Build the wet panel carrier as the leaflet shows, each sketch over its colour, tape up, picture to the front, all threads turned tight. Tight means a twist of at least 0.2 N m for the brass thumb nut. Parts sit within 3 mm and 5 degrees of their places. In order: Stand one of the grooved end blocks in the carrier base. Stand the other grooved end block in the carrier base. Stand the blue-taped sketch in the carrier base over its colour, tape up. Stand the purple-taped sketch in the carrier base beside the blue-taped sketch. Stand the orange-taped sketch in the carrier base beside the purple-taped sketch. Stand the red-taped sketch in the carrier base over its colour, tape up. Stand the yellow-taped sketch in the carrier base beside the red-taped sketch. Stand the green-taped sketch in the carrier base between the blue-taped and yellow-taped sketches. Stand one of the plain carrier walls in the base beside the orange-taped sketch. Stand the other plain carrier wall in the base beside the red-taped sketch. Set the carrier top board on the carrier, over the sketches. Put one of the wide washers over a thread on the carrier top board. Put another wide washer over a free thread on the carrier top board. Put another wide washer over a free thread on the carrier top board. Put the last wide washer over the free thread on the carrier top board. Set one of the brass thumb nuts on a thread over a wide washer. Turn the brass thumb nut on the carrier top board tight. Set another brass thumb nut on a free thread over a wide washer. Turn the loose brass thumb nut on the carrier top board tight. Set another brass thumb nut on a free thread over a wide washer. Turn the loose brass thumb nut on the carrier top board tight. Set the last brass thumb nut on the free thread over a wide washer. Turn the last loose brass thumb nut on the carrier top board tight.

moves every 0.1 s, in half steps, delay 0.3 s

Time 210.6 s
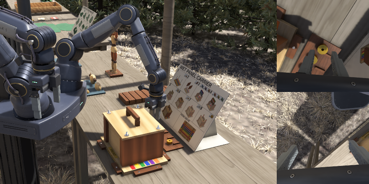C524 R430620490500600500527500596110e359543519 L524695611500600500565500576035e490572639

hold
L498498500
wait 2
L500510500
L500522500
L500534500
L498538500
L500532500
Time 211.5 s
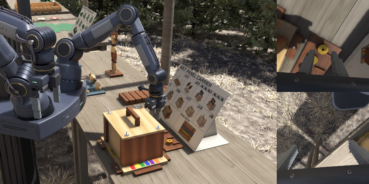C524 R430620490500600500527500596110e359543519 L524696610500600500565500576035e490572638

L500522502
L498510502
hold
L498498500
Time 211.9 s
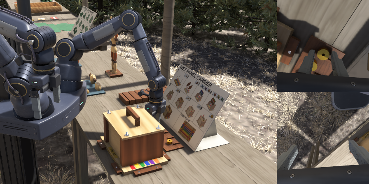C524 R430620490500600500527500596110e359543519 L525703610500600500565500576035e493578636

L498498500500500500465
hold
hold
hold
hold
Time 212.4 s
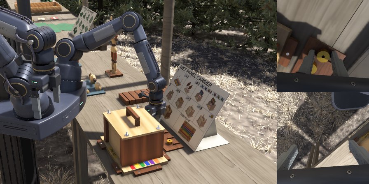C524 R430620490500600500527500596110e359543519 L525704610500600500565500576035e493579636

hold
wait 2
L500484502
L500466502
L498440500
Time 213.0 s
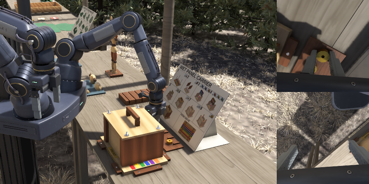C524 R430620490500600500527500596110e359543519 L525704610500600500565500576026e493579636

L496420500
L498404498500494500500
L494400496500482500500
L487406491500456500500
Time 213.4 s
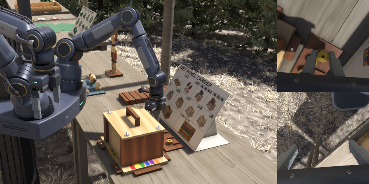C524 R430620490500600500527500596110e359543519 L525698610500600500565500576026e491574638

L479418487500430500500
L475438482500412500500
L472454478500404500500
L472464478500398500500e466472470
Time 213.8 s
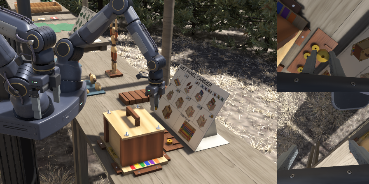C524 R430620490500600500527500596110e359543519 L523676609500600500547500588026e481561640

L473466480500398500500e464474470
L473468480500398500500e464476469
L472466478500400500500e460476467
L472466478500398500500
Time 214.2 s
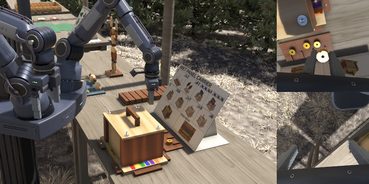C524 R430620490500600500527500596110e360543519 L518667604500600500479500598026e472552635

L473466480500398500500
L473466480500400500500
L473466480500400500500
L473466480500400500500
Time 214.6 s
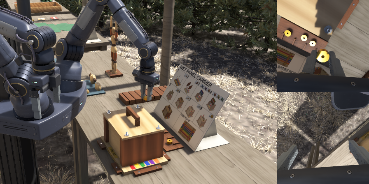C524 R430620490500600500527500596110e359543519 L512660600500600501419500559026e464547628

L473468480500402500500
L475482482500410500500
L479498485500422500500
L487516491500450500500
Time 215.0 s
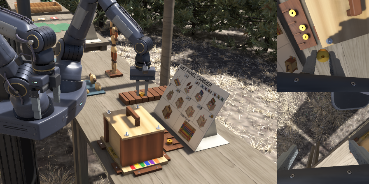C524 R430620490500600500527500596110e360543519 L507653595500600500401500490026e454543621

L494526498500480500500
L498522502
hold
hold
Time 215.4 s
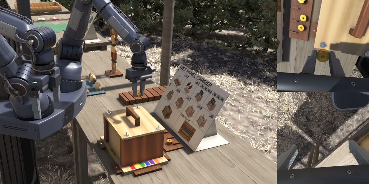C524 R430620490500600500527500596110e360543519 L503654592499600500415500447026e449543615

hold
L498500502
L498504502
L498508502
L498508502
